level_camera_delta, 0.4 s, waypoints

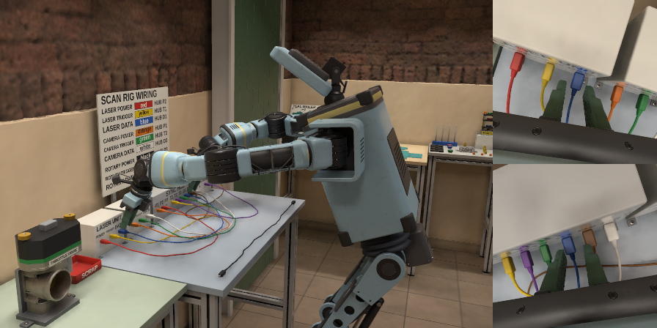R -221 553 1906, -38 91 20, 46 0 89, 26. L -391 552 1476, -41 91 11, 27 0 96, 26. Base. Camera 1454, 0 23 97, 100 -1 0

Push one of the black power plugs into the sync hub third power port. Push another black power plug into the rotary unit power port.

R626489516500552499496 L597487443500448500496 B500500500
